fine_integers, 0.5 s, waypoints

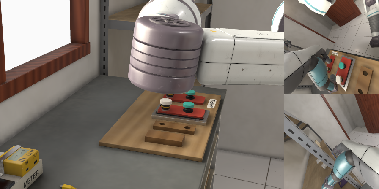R 467 -582 415, 65 -65 -39, -73 -67 -10, 119, tips 21 -14 152, 30 130 154, 6 130 155. L 473 -135 169, 30 -26 -92, 65 76 -1, 31, tips 24 -23 135, 24 -94 137, 9 -55 93. Camera 485 1124 535, 9 -94 -32, -99 -11 4
46662,-58197,41497,21235,-10120,14659,11900,2138,-1358,15192,2994,12957,15361,578,13025,15452,47258,-13545,16937,9590,25827,-2063,3100,2408,-2272,13490,2425,-9352,13682,898,-5472,9257

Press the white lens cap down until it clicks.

done
